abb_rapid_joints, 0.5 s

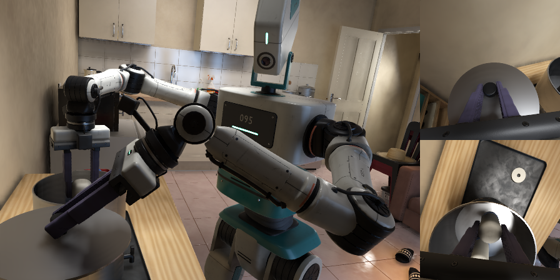R joints 107 30 -105 78 -74 87 -38, 541 -177 225, 0 0 -100, -99 11 0, 49. L joints 75 36 -55 92 -120 68 20, 672 119 318, 67 -37 -64, -48 -88 0, 31. Torso joints 392. Base. Camera 798 592 585, -64 -73 -25, -76 64 10
T_ROB_R: MoveAbsJ [107.0,29.8,-104.8,77.8,-74.2,87.2,-37.9], vmax, fine, tool0;
T_ROB_R: g_MoveTo 48.7;
T_ROB_L: MoveAbsJ [74.9,35.6,-55.3,91.5,-119.5,68.1,20.0], vmax, fine, tool0;
T_ROB_L: g_MoveTo 30.7;
Set_torso [392.0];
Set_base [0.0,0.0,0.0];

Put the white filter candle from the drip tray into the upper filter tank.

T_ROB_R: MoveAbsJ [110.1,29.1,-110.0,78.0,-70.7,84.2,26.8], vmax, fine, tool0;
T_ROB_R: g_MoveTo 38.7;
T_ROB_L: MoveAbsJ [74.9,35.7,-55.3,91.6,-119.6,68.1,20.0], vmax, fine, tool0;
T_ROB_L: g_MoveTo 0.5;
Set_base [-0.1,0.1,0.0];
